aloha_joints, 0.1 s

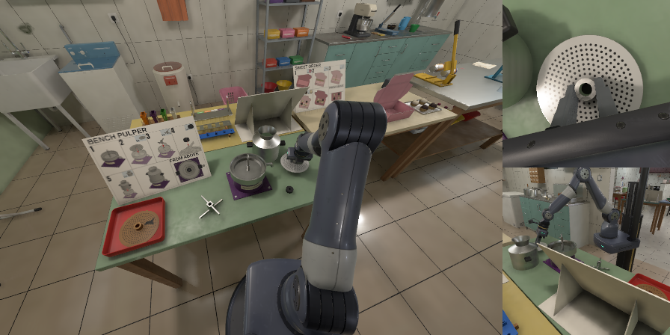R joints 4 46 84 1 24 -3, 639 -42 43, 44 -3 -90, -4 -100 1, 26. Torso joints 431. Camera 20 157 675, 66 3 -75, 5 -100 0
[0.076, 0.802, 1.460, 0.014, 0.419, -0.046, 0.23, 0.431]

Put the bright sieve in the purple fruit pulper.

[0.075, 0.707, 1.449, 0.056, 0.527, -0.128, 0.14, 0.431]
